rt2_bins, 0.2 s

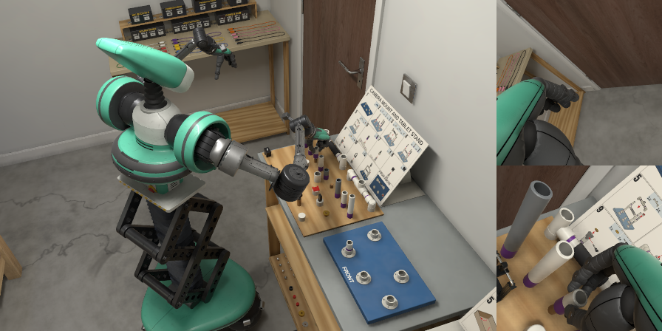R 542 -307 79, 1 0 -100, 98 -22 1, 12, tips 16 34 123, 24 61 125, 6 61 125, -9 40 61, -21 40 55. L 533 157 307, 0 0 -100, -100 0 0, 96, tips 15 12 123, 21 -106 124, 4 -106 125, -13 -107 122, -28 -104 102. Base. Camera -707 -1075 1298, 55 51 -66, 63 -77 -7

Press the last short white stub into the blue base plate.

0 127 126 163 128 128 128 255 127 127 129 128 129 129 128 128 128 128 128 127 128 128 127 128 128 128 128 128 128 0 128 128 128 128 128 128 128 128 128 128 128 128 128 128 128 128 128 128
